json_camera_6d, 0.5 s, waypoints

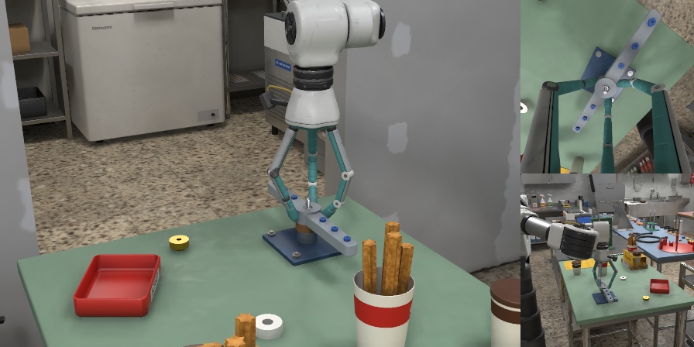R 81 60 1140, 1 93 36, 90 -17 41, 36, tips 0 -28 199, 20 14 198, -18 12 198. Base. Camera 522, -1 -93 -36
{"arm": {"position": [0.081, 0.060, 1.140], "rotation": [-0.439, -0.315, 0.841, 0.899, -0.166, 0.406], "gripper": 0.036, "thumb": [0.000, -0.028, 0.199], "index": [0.020, 0.014, 0.198], "middle": [-0.018, 0.012, 0.198]}, "base": [0.000, 0.000, 0.000]}

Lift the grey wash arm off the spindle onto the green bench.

{"arm": {"position": [0.079, 0.020, 1.125], "rotation": [-0.439, -0.315, 0.841, 0.898, -0.165, 0.407], "gripper": 0.022, "thumb": [0.000, -0.013, 0.195], "index": [0.011, 0.000, 0.194], "middle": [-0.009, 0.001, 0.195]}, "base": [0.000, 0.000, 0.000]}
